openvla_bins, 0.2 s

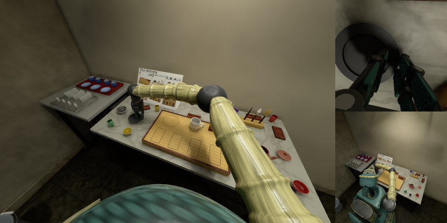R -213 37 875, 1 74 67, 100 -4 3, 21. Base. Camera 653, 0 -74 -67

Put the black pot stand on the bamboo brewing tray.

137 118 117 128 128 128 28 128 128 128
